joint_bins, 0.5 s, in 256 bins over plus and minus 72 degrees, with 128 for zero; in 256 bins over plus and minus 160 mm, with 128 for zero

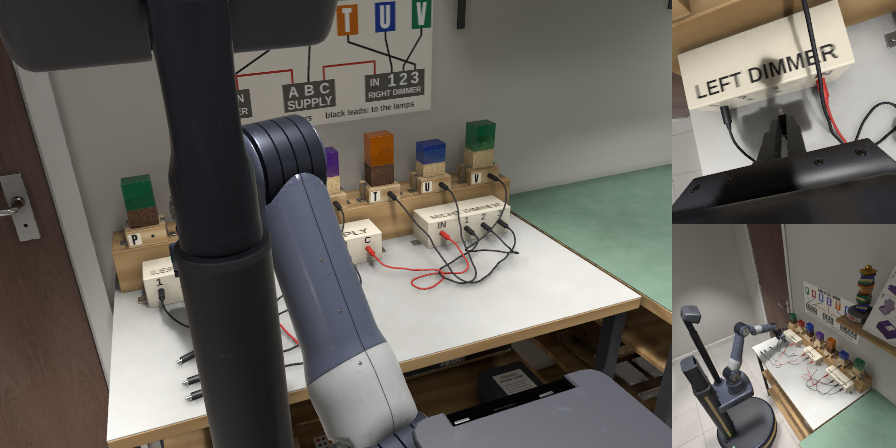R joints -16 38 74 -9 44 21, 634 140 60, 42 0 -91, 1 -100 0, 11. Torso joints 377. Base. Camera -335 176 621, 86 -27 -43, -33 -94 -5

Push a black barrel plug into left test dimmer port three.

129 132 125 128 127 129 0 128 128 128 128
